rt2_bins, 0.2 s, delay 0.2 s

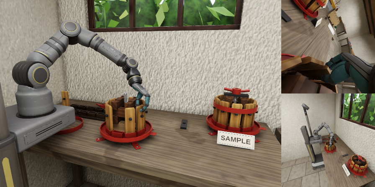R 280 -379 157, -31 10 -95, -31 -95 0, 13, tips 12 24 105, 20 50 106, 5 50 105. Base. Camera -474 -676 444, 90 35 -26, 37 -93 0

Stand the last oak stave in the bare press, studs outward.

0 129 129 145 128 128 129 180 128 128 128 128 130 128 128 129 128 128 128 128
